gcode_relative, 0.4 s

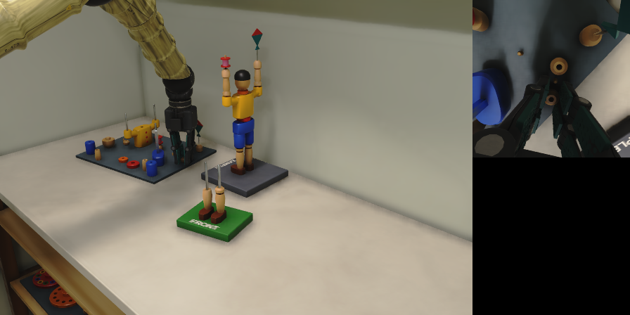R 896 -252 28, -1 0 -100, 30 -95 0, 16. Base. Camera -172 -1106 598, 78 49 -39, 52 -85 -3

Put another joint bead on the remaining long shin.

G91 G1 X-5.3 Y-5.8 Z40.9 A0.0 B0.0 C1.3 S9.9
